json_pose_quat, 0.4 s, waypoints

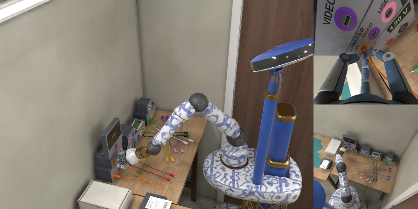R 684 200 969, 84 -5 -54, -54 3 -84, 2, tips 0 -4 144, 11 4 145, -10 4 145. Base. Camera 140 1453 2189, 20 -82 -54, -98 -21 -4
{"arm": {"position": [0.684, 0.200, 0.969], "rotation": [0.325, -0.604, 0.638, -0.350], "gripper": 0.002, "thumb": [0.000, -0.004, 0.144], "index": [0.011, 0.004, 0.145], "middle": [-0.010, 0.004, 0.145]}, "base": [0.000, 0.000, 0.000]}

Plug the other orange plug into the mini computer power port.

{"arm": {"position": [0.690, 0.200, 0.969], "rotation": [0.326, -0.604, 0.637, -0.350], "gripper": 0.007, "thumb": [0.000, -0.002, 0.143], "index": [-0.015, -0.003, 0.129], "middle": [0.016, -0.001, 0.130]}}
